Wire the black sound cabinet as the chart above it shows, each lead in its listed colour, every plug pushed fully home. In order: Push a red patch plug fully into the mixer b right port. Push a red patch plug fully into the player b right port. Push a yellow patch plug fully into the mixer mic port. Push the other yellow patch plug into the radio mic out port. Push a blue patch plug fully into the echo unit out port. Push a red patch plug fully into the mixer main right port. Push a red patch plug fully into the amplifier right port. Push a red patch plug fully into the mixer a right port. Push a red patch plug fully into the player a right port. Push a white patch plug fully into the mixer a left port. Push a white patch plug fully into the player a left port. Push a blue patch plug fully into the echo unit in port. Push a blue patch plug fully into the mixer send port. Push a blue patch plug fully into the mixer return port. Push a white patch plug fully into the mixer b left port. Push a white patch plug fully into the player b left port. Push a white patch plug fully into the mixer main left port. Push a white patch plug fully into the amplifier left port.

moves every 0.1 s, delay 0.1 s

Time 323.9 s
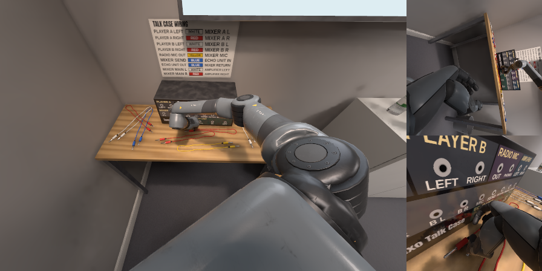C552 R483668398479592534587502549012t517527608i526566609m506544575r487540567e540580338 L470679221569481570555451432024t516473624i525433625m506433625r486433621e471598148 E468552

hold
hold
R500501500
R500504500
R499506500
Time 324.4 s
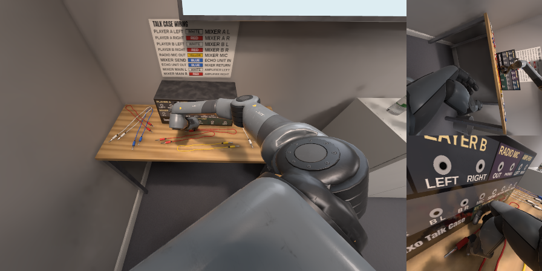C552 R483669398479592534587502549012t517527608i526566609m506544575r487540567e539580337 L470679221569481570555451432024t516473624i525433625m506433625r486433621e471598148 E468552

R499505500500499500500
R499505500
R499505499
R499505499
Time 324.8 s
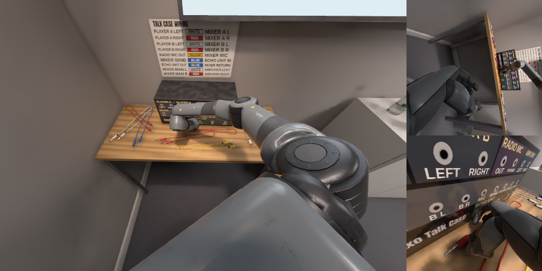C552 R482671398479592534587502550012t517527608i526566609m506544575r487540567e538581337 L470679221569481570555451432024t516473624i525433625m506433625r486433621e471598148 E468552

R499506500501499500500
R499506500
R499506500
R499505500
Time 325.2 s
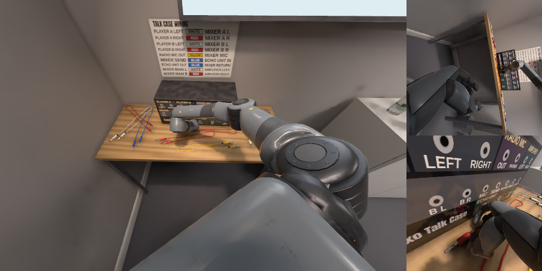C552 R482674398478591534586501551012t517527608i526566609m506544575r487540567e537583336 L470679221569481570555451432024t516473624i525433625m506433625r486433621e471598148 E468552

R500505500
R500506500e495499500
R500506500t500500499
R500506500
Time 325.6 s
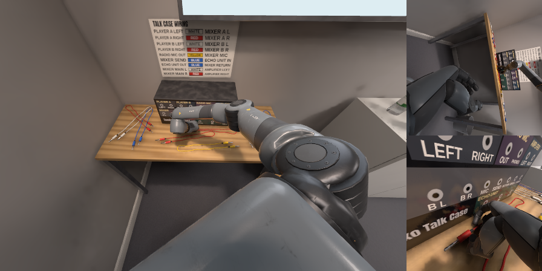C552 R482676398478591534586501551012t518527608i526566609m506544575r487540567e535583336 L470679221569481570555451432024t516473624i525433625m506433625r486433621e471597148 E468552

R500500500
Rr500500499
Rt499500500
hold
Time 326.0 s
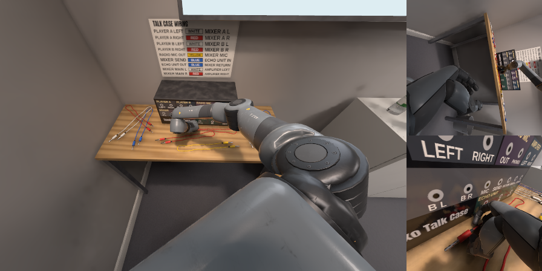C552 R482676398478592534586501551012t518527607i526566609m506544575r487540567e535583336 L470679221569481570555451432024t516473624i525433625m506433625r486433621e471597148 E468552

R500500499
hold
hold
Rt500500501
